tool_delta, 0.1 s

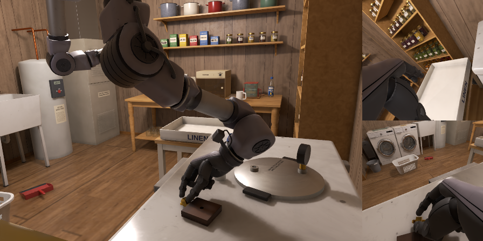R 5 334 573, -51 77 -38, -45 14 88, 2, tips 15 34 124, 21 59 125, 5 43 74, -11 40 66, -27 38 59. L -110 105 1293, 17 98 14, -90 21 -39, 96, tips 15 12 123, 26 -105 124, 5 -106 125, -16 -106 122, -40 -102 103. Base. Camera 1210, -1 24 97, 100 3 0

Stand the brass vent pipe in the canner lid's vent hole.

R501501500500500500501t500499500i500501500m500500501l500500500 B500500500
